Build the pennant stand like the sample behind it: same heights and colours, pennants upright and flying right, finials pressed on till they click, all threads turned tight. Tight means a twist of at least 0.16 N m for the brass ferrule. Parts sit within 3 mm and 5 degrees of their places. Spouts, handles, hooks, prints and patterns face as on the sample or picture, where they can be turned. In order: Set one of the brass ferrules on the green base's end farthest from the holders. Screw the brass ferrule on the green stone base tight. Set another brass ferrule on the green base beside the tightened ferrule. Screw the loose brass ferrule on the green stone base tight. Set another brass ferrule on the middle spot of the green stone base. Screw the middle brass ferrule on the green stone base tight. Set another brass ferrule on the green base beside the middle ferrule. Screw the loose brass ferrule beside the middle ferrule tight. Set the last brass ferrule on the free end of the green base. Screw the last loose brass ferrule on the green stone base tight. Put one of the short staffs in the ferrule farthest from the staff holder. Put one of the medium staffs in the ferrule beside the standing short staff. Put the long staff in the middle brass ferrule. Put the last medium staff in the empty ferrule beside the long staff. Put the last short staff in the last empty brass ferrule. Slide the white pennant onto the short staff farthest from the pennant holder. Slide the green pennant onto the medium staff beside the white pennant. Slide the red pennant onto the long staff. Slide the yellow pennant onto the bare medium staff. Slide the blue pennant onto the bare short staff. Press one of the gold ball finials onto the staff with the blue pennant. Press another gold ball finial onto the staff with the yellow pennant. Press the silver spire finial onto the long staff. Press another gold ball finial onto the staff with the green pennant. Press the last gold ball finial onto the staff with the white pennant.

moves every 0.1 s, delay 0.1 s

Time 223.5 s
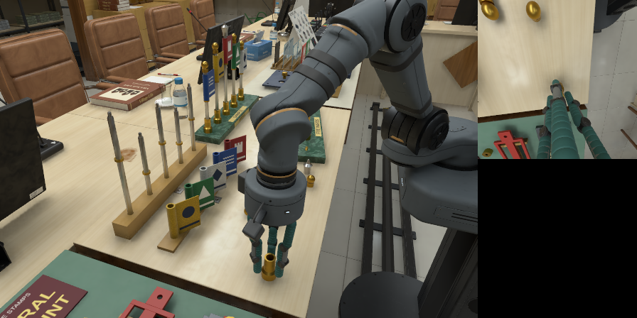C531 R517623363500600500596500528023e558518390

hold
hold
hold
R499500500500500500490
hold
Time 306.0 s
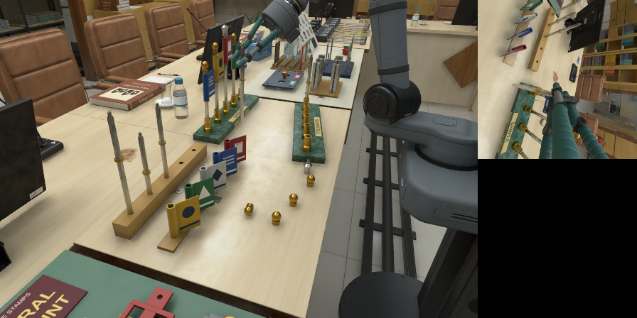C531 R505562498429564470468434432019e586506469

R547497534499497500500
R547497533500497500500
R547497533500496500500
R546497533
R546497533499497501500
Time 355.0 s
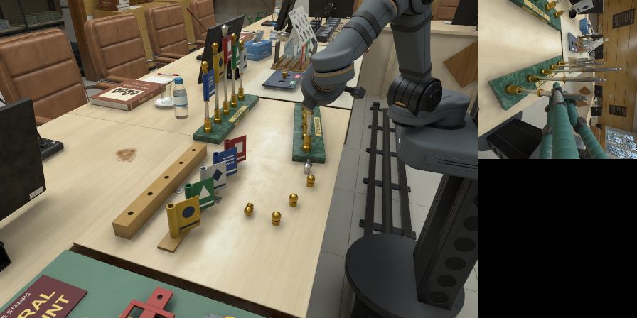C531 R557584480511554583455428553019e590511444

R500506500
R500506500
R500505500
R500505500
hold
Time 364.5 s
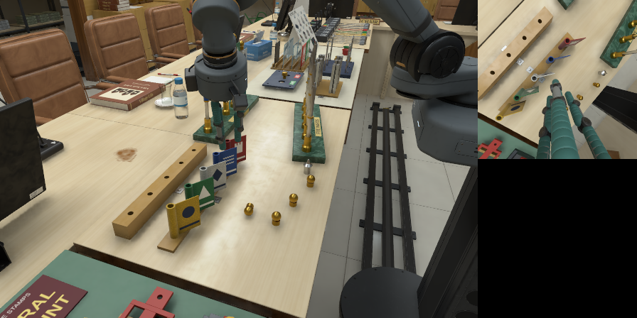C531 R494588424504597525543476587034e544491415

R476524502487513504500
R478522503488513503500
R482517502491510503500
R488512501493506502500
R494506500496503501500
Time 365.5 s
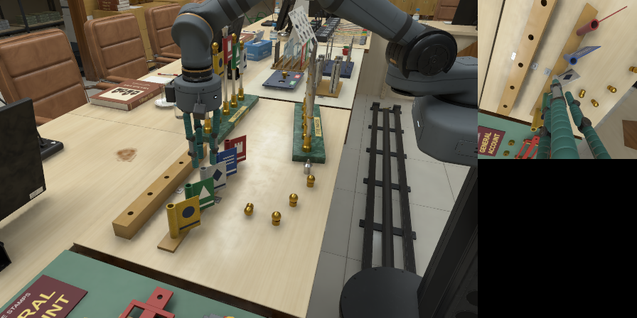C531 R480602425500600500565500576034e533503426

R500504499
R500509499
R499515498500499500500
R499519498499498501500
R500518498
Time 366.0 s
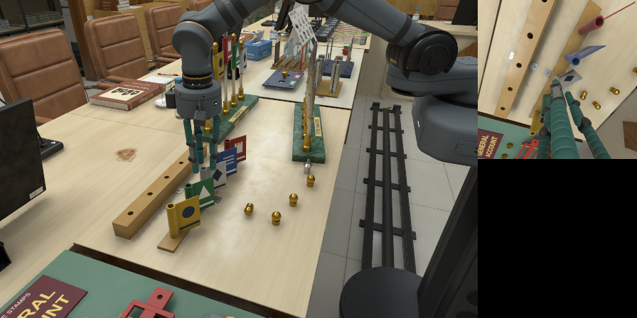C531 R480606424500600500564500576034e532505426

R501515500
R500511500500500500500
R499508500
R499505500
hold
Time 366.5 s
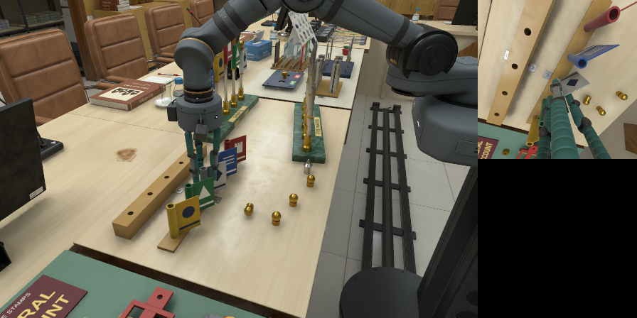C531 R480613424500600500564500577034e530509426

hold
R500499500500500500480
hold
hold
hold
hold
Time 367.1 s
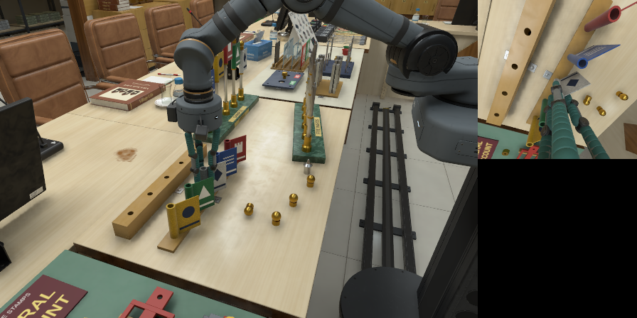C531 R480613424500600500564500577019e530508426

hold
hold
R500500500500500500496
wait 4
R500491500
R500479501
R501465501
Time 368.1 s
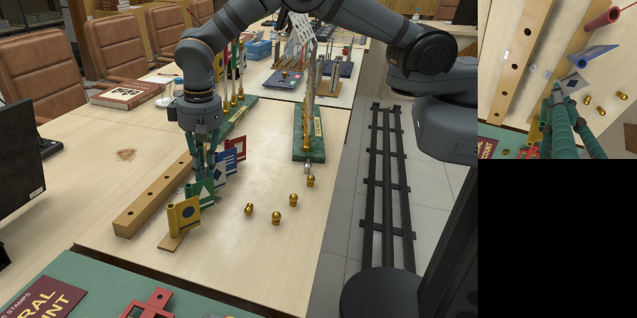C531 R480610424500600500564500577017e532506426

R505457504500499500500
R514458514500497500500
R524463524500495499500
R530466530500495499500
R532467532500494499500
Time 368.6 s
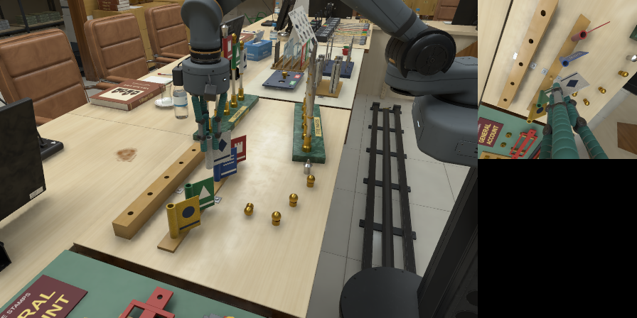C531 R487590431498600500560501580017e543489431

R532467532500494498500
R532467531500494498500
R532468532500494498500
R532468532501494499500
R532467532501493499500
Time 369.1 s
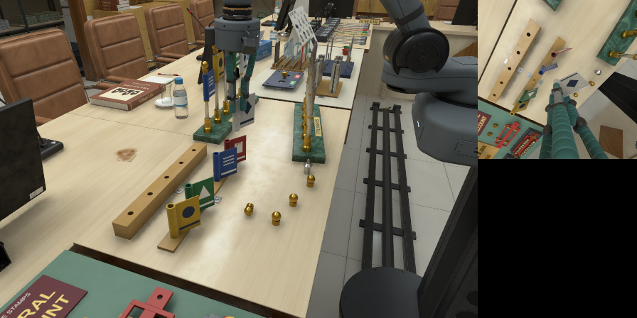C531 R502574446499600499551501586017e557478439

R532467531500493498500e529487510
R531467532500494498500
R531467532500494499500
R532467532500494499500
R532467532500494498500
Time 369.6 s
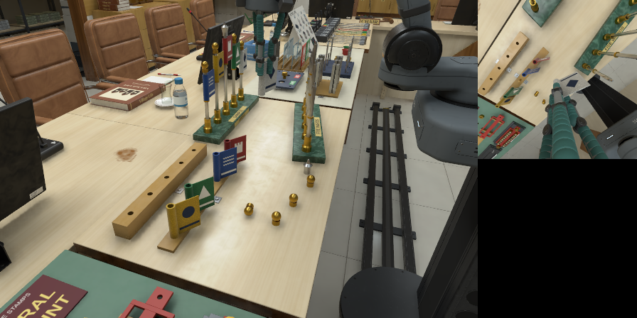C531 R519556463498600500540501591017e575471444

R531468532500494498500
R530469533500494499500
R530472535500493499500
R529476537500493499500
R527483540500494499500
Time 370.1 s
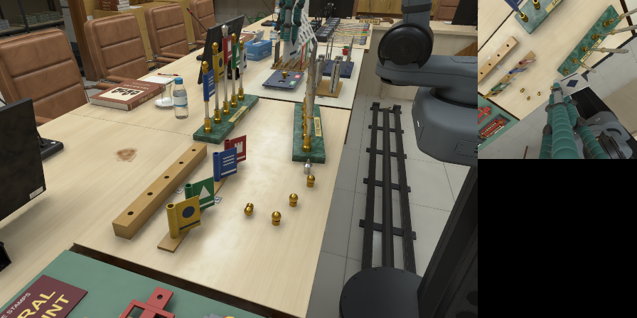C531 R536539480499600500529501596017e588468451

R524490543500494499500
R523496547500494499500
R521501549500494499500
R520505551501494499500
R520506551501494500500
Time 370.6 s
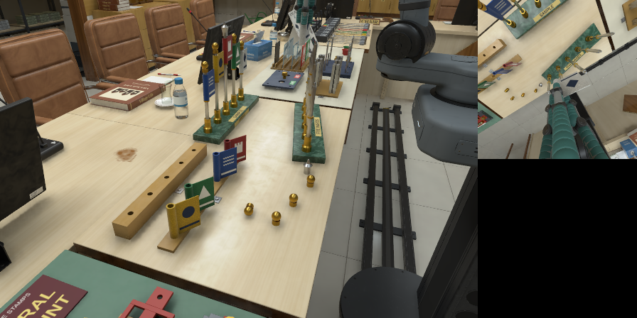C531 R550534506500600499517501599017e591469467

R520506551501494500500
R520506551501493500500
R520507551501493500500
R520507551501494500500
R520506551501494500500
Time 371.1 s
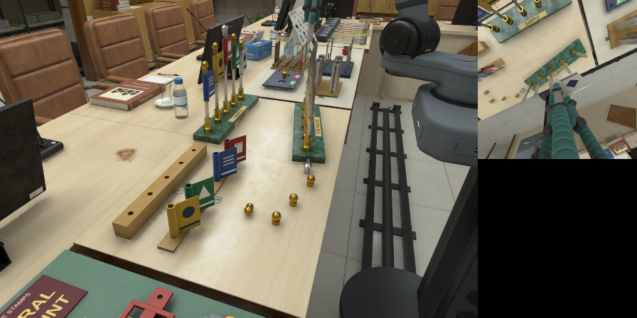C531 R561538533500600499505501600017e593473487

R519506551501494501500
R518508547501494501500
R516510541501495500500
R510513526501496500500
R503515511501497500500
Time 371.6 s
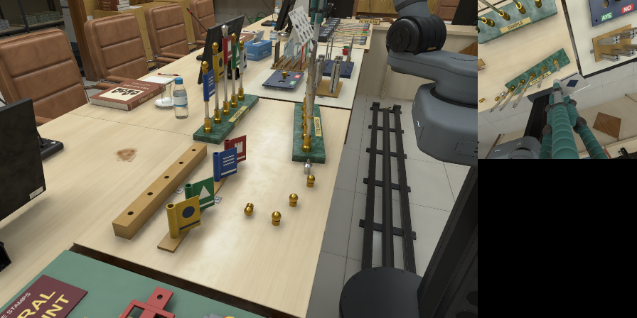C531 R570541556500600499495501600017e595480504

R500511502501498500500
R499504500
R500501500
hold
hold
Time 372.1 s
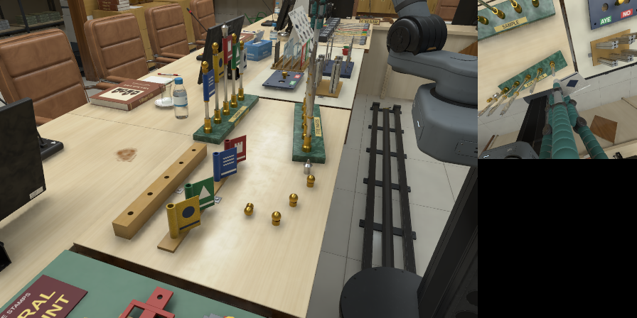C531 R571546559500600500492500600017e595481506

hold
R500501500
R499503500
R498504500
R497505500
R498505500
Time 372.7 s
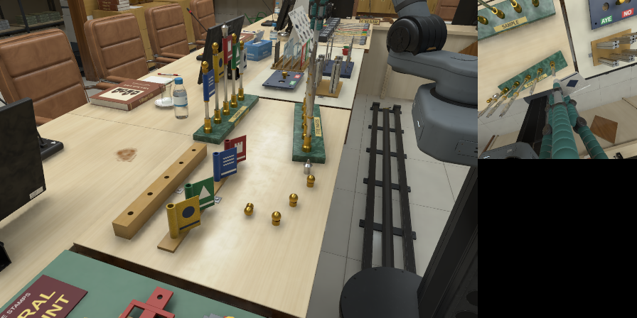C531 R570548559500600500492500600017e594481506

R498505500499500500500
R498505500
R498505500
R498505500500500499500
R498505500
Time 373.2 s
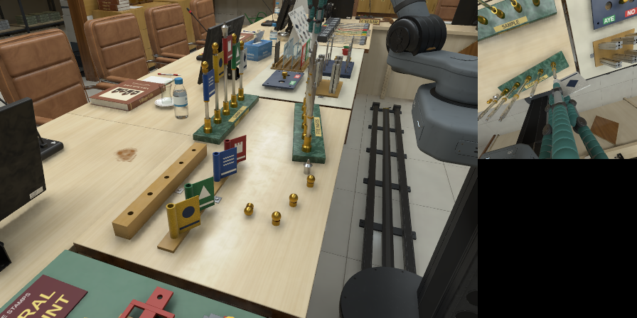C531 R569550559500600499492501600017e593482506

R498505500
R499505500
R500505500
R500505500
R500505500
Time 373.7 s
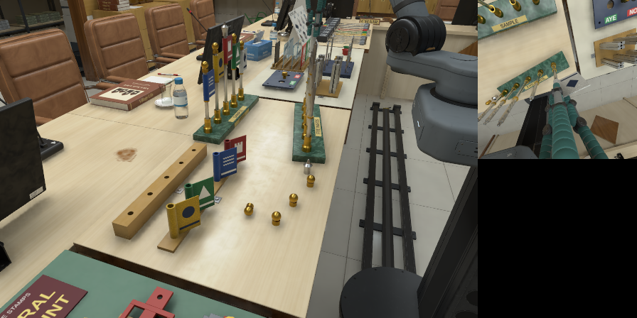C531 R569553559501600499492501600017e593482506

R500505500
R500505500
R500505500
R500505500
R500506500
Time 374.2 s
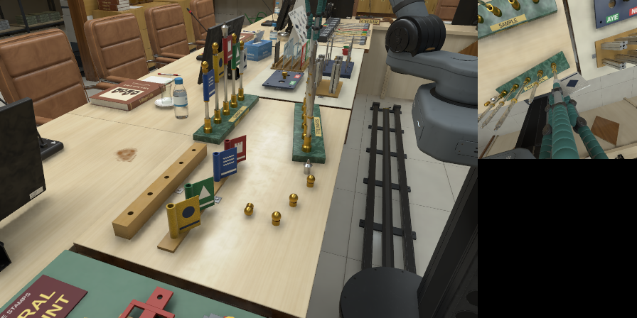C531 R569556559501600499492501600017e593482506

R500506500
R500505500
R500503500
R500502500
hold
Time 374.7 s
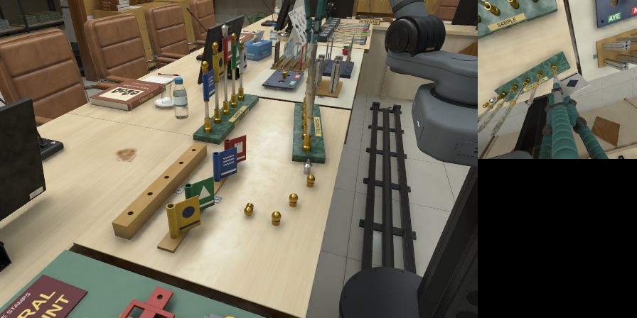C531 R568558559501600499492501600017e592482506

hold
R500499500
R500502500
R500507500500499500500
R499515500
R499522499
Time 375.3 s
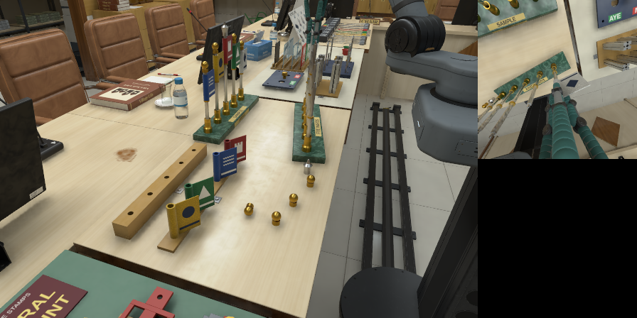C531 R568560559501600499492501600017e592482506

R499527500
R499529500
R499527499
R500522500
R500516500
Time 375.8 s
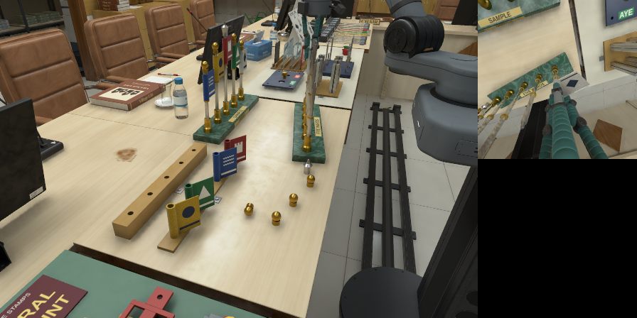C531 R568575558501600499491501600017e590485508

R501512500
R500508499
R500504500
R500502500
hold
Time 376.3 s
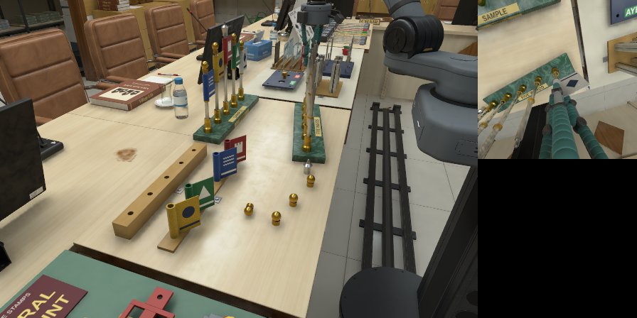C531 R568580558501600499491501600017e590485509

R500500500
hold
hold
R500500500500499501512
hold
R500500500500500500500
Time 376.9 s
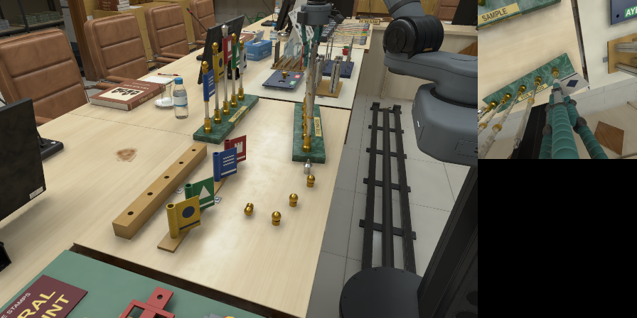C531 R568580559500600499491501600021e590485509

R500500500
hold
hold
hold
hold
R500490500
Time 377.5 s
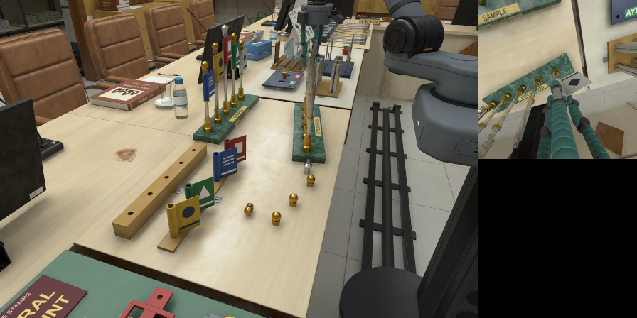C531 R568580559500600499491501600029e590485509

R499479500500500500505
R497466500
R492459500500501500500
R477463499500504500500
R461473496499506500500
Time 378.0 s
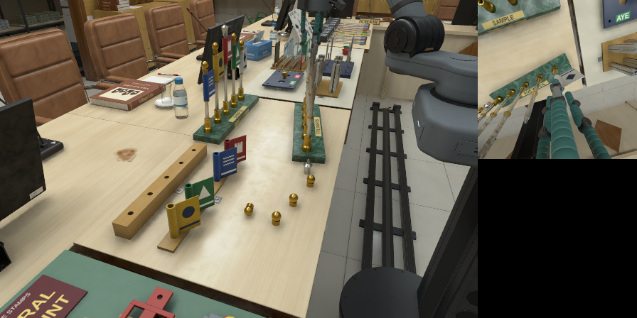C531 R566565559500600500492500600034e590483506

R453483490499506499500
R454490484500506499500
R462499473500506500500
R469506462500507501500
R473510455500507501500
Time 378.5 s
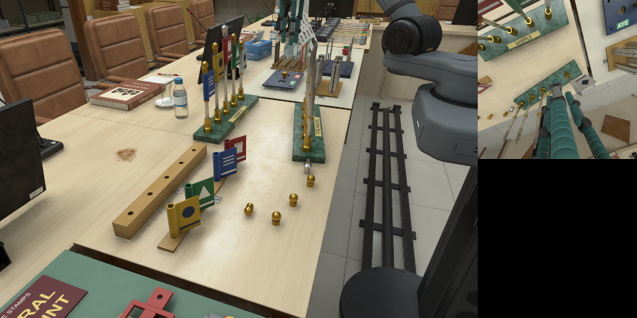C531 R544559550501600499503501600034e578486501

R475512452501506500500e486487462
R476514452500506500500e486489462
R476515451500507500500e487491466
R477514451500507500500
R477514451500506500500
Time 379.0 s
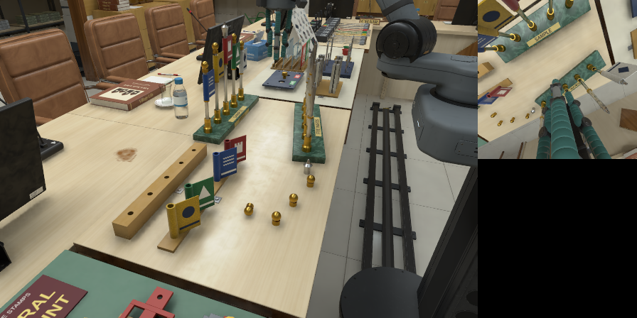C531 R532565527500600499515501599034e572481486

R477514451500506500500
R477514451500506500500
R477514452500507500500
R477514452499507500500
R477515452499506500500
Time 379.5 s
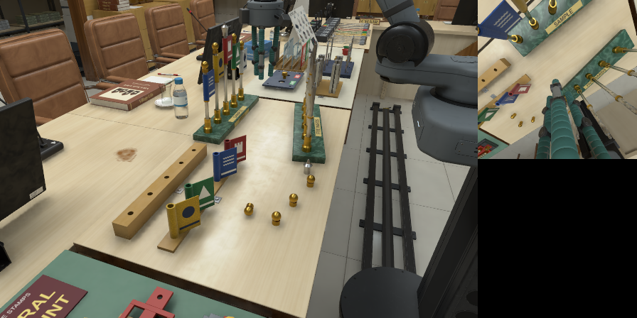C531 R518574498501600500528500596034e563479467

R476515451500506500500
R476514451500507501500
R476514451500507501500
R477514452500506501500
R477514451500506500500
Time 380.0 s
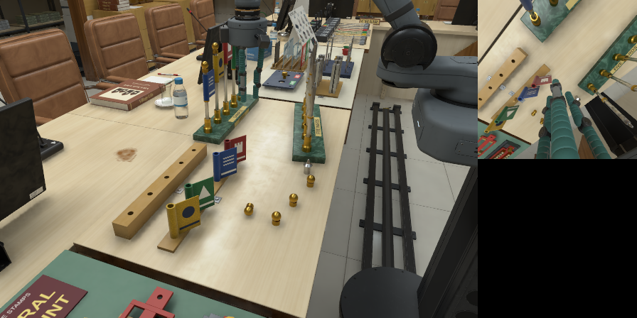C531 R507581474501600500539500592034e555481456

R476514451500506500500
R476515451500506501500
R477515452500507501500
R477514452500507501500
R476514452500506501500
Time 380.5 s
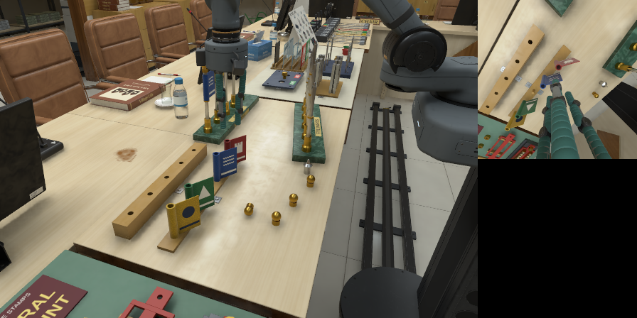C531 R493589446501600500551500586034e543490438

R476514451500506501500
R476514451500506501500
R477514452499506501500
R477514453499506501500
R478514456500506501500
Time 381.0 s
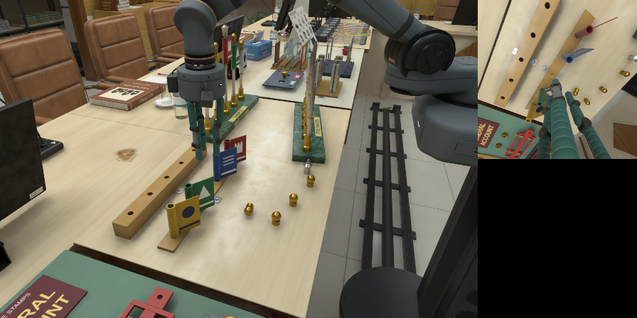C531 R481596422501600500559500581034e535500425

R483511465500505501500
R488507477500503501500
R493503489499502501500
R497501496
R498500499
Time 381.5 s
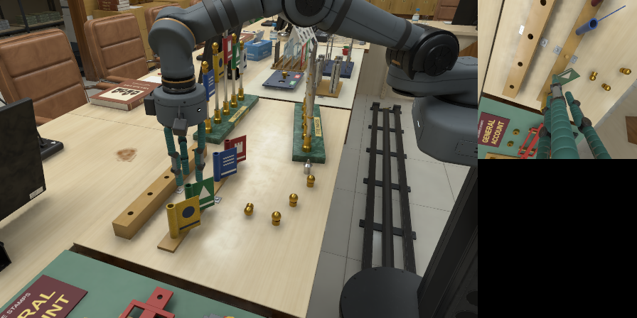C531 R473601406501600500566500575034e529513416

hold
hold
hold
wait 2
R500504501
R500509501
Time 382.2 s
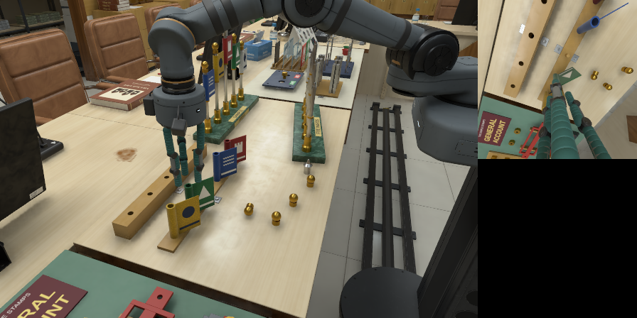C531 R473601406500600499566501576034e529513416

R500515501501500500500
R500519501
R501519500
R500516500
R500512500
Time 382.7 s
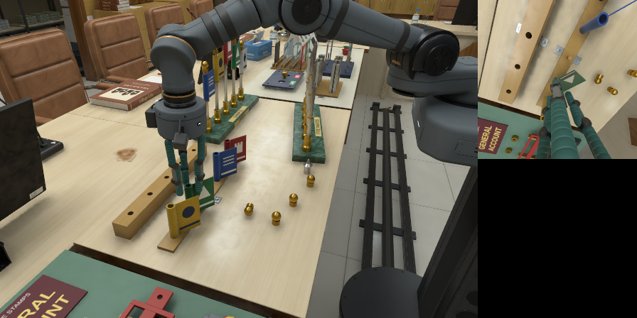C531 R473609406500600500566500576034e528516415

R500508500
R500504500
hold
hold
R500500500500500500480
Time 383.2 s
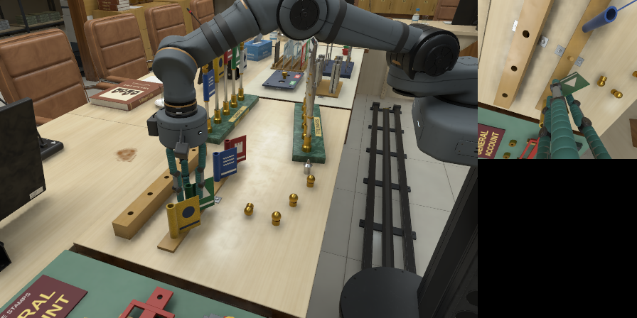C531 R473613406500600500566500575034e528518415

hold
hold
hold
hold
hold
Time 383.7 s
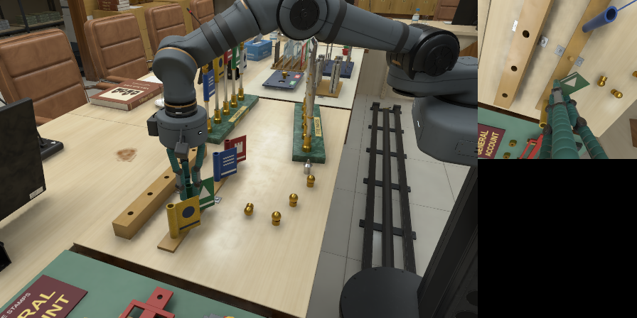C531 R473613406500600500566500575017e528518415

hold
R500500500500500500496
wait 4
R500491500
R500480500
R501466501
R504458505500499500500
R513462518500497499500
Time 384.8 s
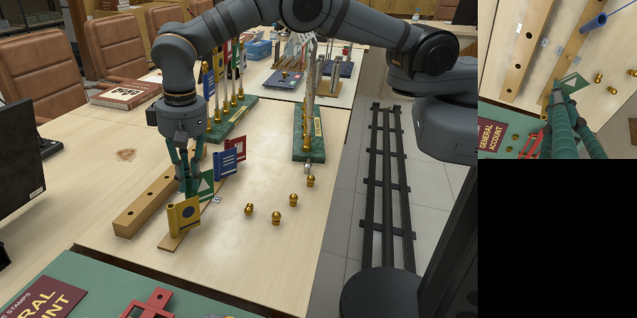C531 R473605406500600500565500576017e529514416

R522472532500495499500
R527478541500493499500
R529479542500493499500
R529479542500493499500
R529479541500493499500e524474521
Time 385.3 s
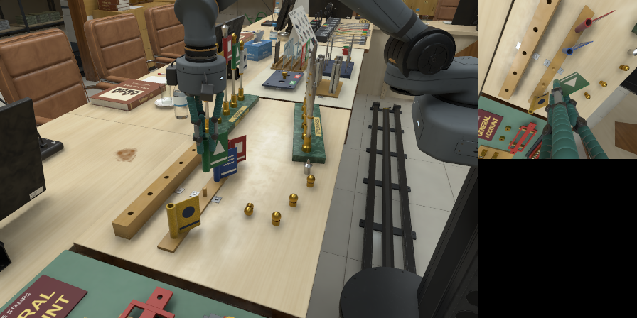C531 R484589422499600500558501582017e539494426

R529479542500493498500
R529479541501493498500
R528479542501493499500
R528479542500493499500
R528478543500493499500
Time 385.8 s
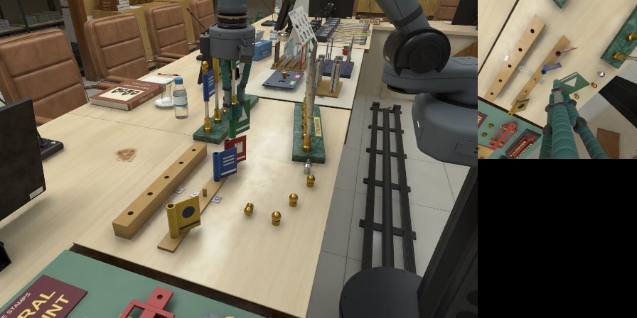C531 R499578444499600500547500588017e554481437

R529479542500493498500
R529479542500493499500
R528479542500493499500
R528479542501493499500
R528479542501493499500
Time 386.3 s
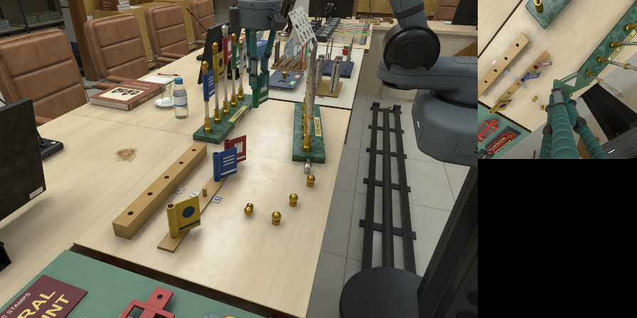C531 R516565469499600500533501594017e571473451

R528479542500493499500
R528479542500493499500
R528479542500493499500
R528479542500493499500
R528479542500493499500
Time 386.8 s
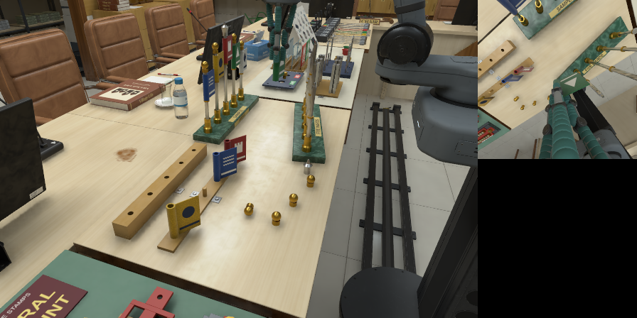C531 R532554491499600500521500598017e582470461

R528479541500493499500
R528479542501493499500
R528480542501493499500
R528480541500493499500
R528480541500493500500
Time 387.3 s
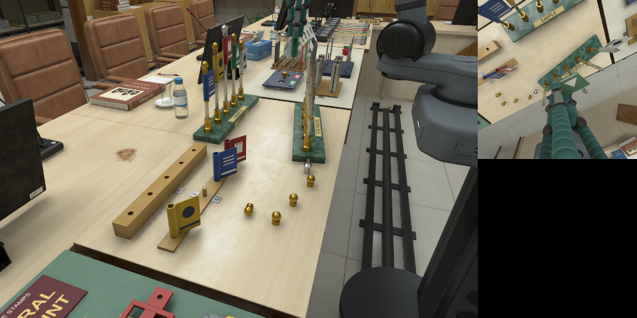C531 R547542513500600500508500600017e589470473

R528479542500493500500
R528480541500493500500
R526483539500493500500
R523489534500494499500
R514500522500495499500
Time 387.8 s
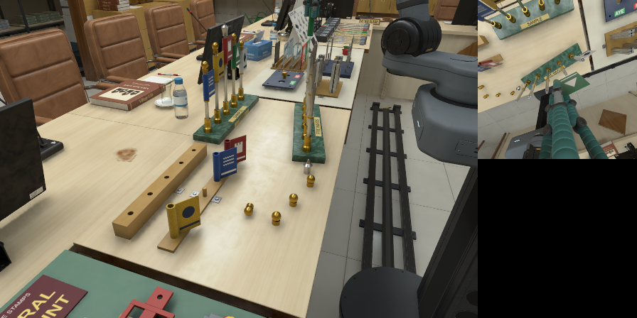C531 R560532533499600500496500600017e593473486

R506510509501496500500
R501510501501498500500
R499505499
hold
hold
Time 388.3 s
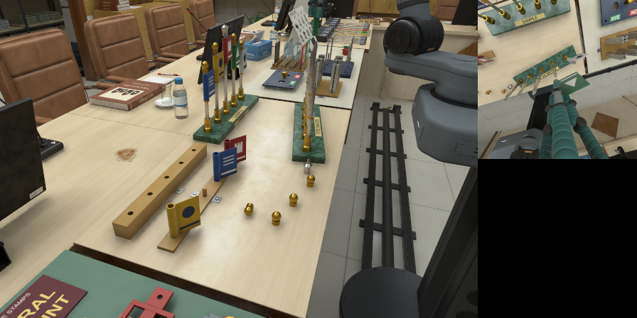C531 R564535538500600500490500600017e594473489

hold
hold
R500501500
R501503500
R501505500
R500505500
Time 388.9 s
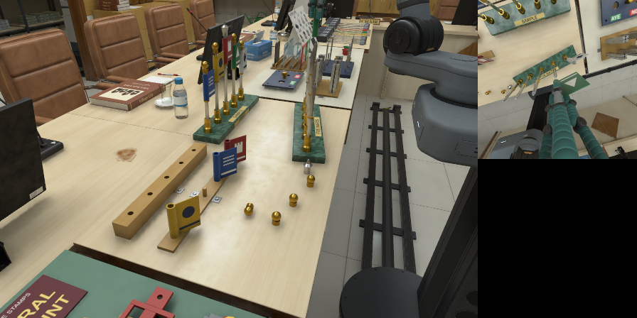C531 R565536538500600500490500600017e595473489

R500505500
R500505501
R501505500501500501500
R501505500
R501504500
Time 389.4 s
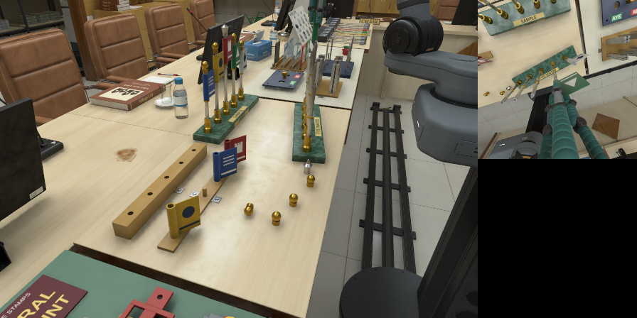C531 R565539539499600501490499600017e595473488

R500505500500501500500
R500505500
R500505500
R500505500
R500506500
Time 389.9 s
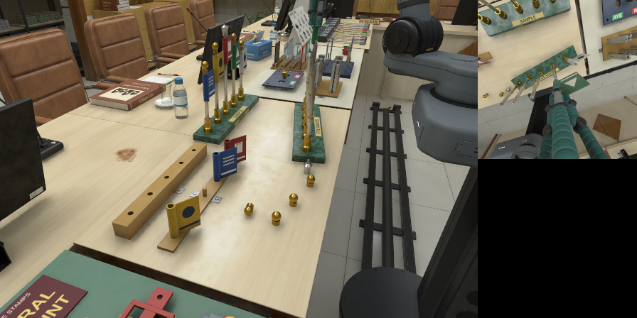C531 R565541539499600501491499600017e595473488

R500506500
R500505500
R500505500
R500506500
R500506500
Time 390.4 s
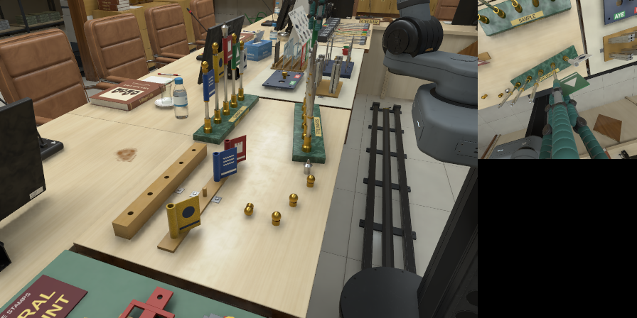C531 R565544539499600501492499600017e595473487

R500505500
R500505500
R500505500
R500506500
R500506500
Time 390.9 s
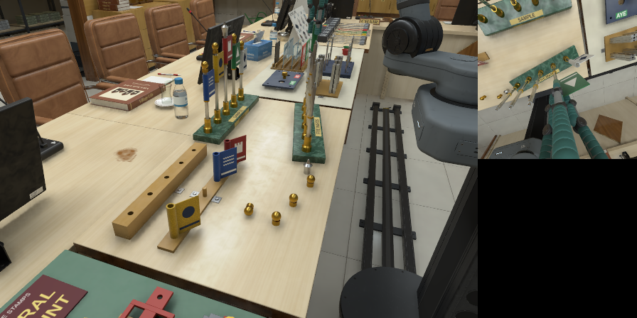C531 R565547539499600501492499600017e595473487

R500504500
R500502500
hold
hold
hold
R500505500
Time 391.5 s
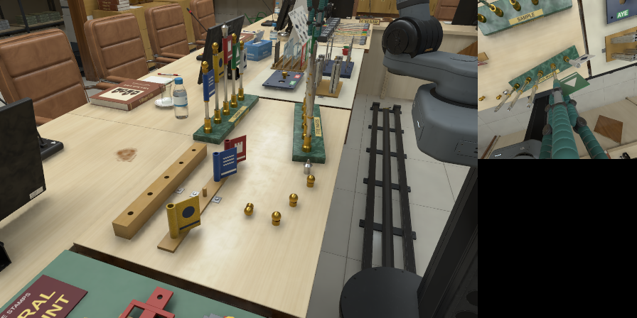C531 R565549539499600501491499600017e595473487

R500511499
R499519499500499500500
R499524499
R499528500
R500529500
